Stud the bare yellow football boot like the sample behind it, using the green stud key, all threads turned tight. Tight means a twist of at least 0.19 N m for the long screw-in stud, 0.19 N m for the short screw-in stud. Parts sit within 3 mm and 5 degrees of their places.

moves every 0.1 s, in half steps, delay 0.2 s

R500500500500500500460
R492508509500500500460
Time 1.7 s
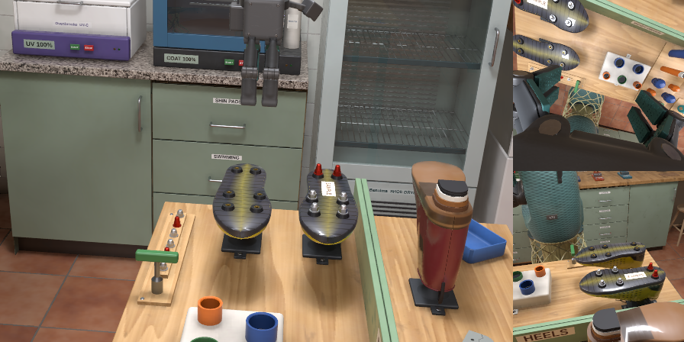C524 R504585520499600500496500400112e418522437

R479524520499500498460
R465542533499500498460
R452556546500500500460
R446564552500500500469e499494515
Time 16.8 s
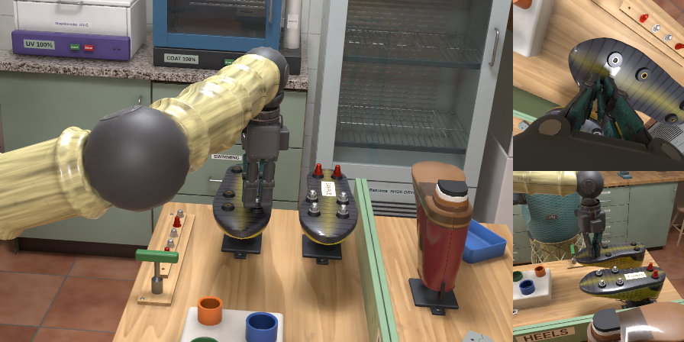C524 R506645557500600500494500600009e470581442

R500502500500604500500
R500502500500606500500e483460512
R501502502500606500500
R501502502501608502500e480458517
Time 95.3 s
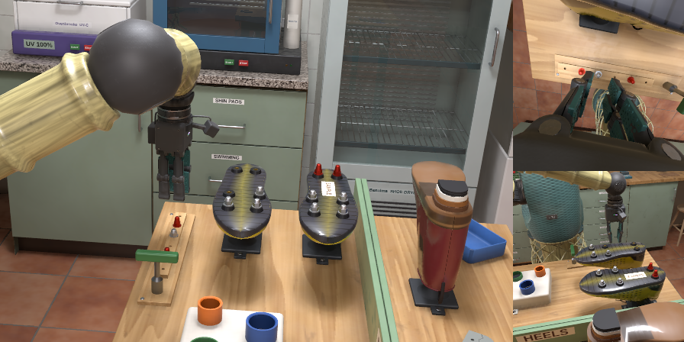C524 R466661590500600500486500401028e466566475

R500534500e508516506
R499516498500500500500
hold
hold
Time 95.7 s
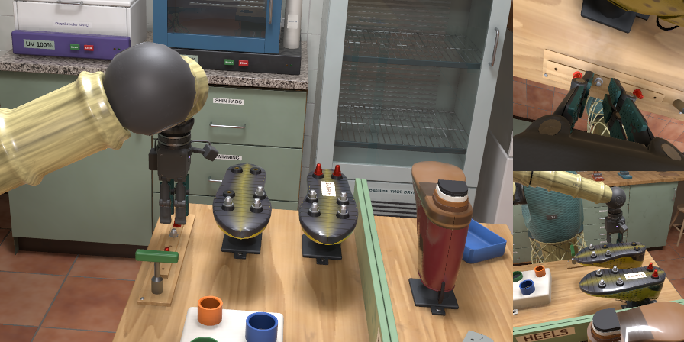C524 R466673590500600500494500400028e469572477

R499500503
R499504503
R498518501
R498534501
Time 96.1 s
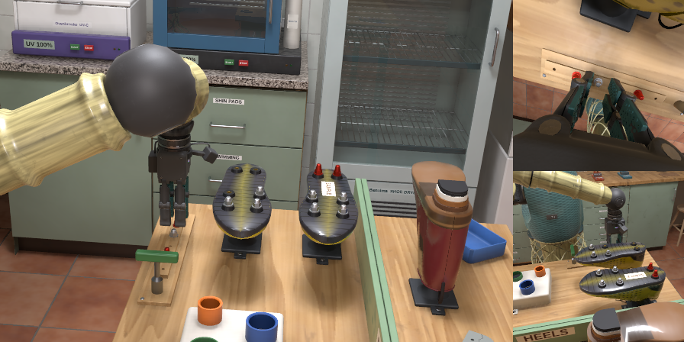C524 R466673590500600500494500400028e469572477

R500536500
R500528500e506516506
R500514500e504512501
hold
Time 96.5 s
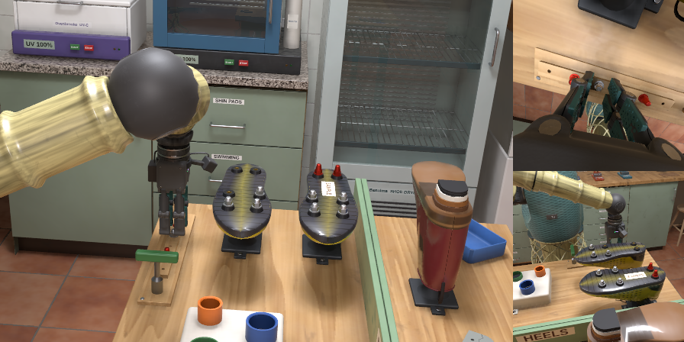C524 R466679590500600500494500400028e470574479

hold
R500498500500500500479
hold
hold
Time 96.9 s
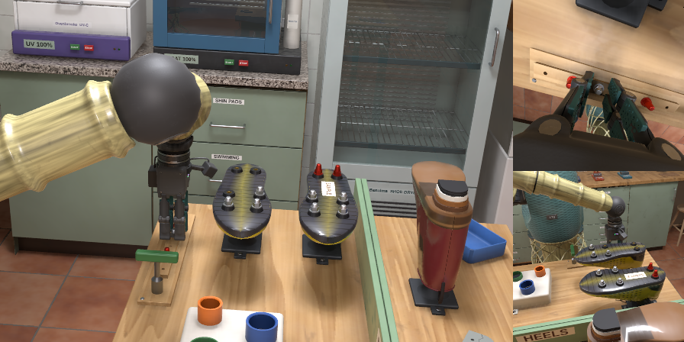C524 R466681590500600500494500400028e470576479

hold
hold
hold
R500500500500500500497
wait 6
R498486501
R498472501500498500500
